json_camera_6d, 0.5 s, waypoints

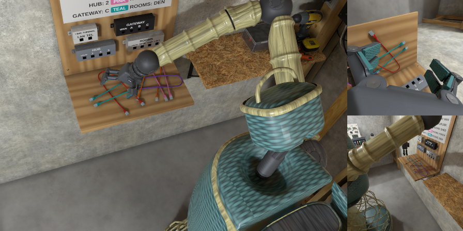R -236 -116 1494, -62 34 70, -77 -42 -48, 112. Base. Camera 2260, 12 -56 -82
{"arm": {"position": [-0.236, -0.116, 1.494], "rotation": [-0.134, 0.839, -0.527, -0.771, -0.422, -0.476], "gripper": 0.112}, "base": [0.000, 0.000, 0.000]}

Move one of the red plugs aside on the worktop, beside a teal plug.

{"arm": {"position": [-0.132, -0.144, 1.535], "rotation": [0.019, 0.845, -0.534, -0.987, -0.069, -0.145], "gripper": 0.112}, "base": [0.000, 0.000, 0.000]}
